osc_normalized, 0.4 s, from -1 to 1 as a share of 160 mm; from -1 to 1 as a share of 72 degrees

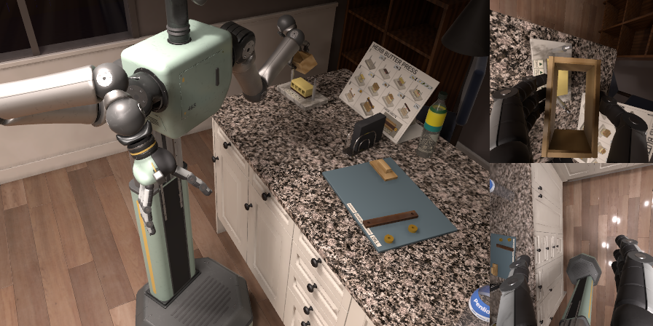R 379 -384 451, 43 8 -90, -38 -89 -26, 126, tips 0 -75 145, 23 74 147, 0 74 147, -23 74 147. L -14 825 215, 2 51 -86, 38 79 48, 69, tips 0 46 145, 23 -41 147, 0 -41 147, -23 -41 147. Base. Camera 933 -899 1187, -45 63 -63, 81 59 1

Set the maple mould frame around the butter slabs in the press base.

[-0.002, -0.004, 0.001, 0.000, 0.000, 0.000, -1.00, 0.000, 0.000, 0.000, 0.000, 0.000, 0.000, 0.000, 0.000, 0.000, 0.000, 0.000, 0.000, -0.005, -0.005, 0.002, 0.001, 0.002, 0.006, 0.15, 0.000, 0.000, 0.000, 0.000, 0.000, 0.000, 0.000, 0.000, 0.000, 0.000, 0.000, 0.000, 0.086, -0.046, -0.001]
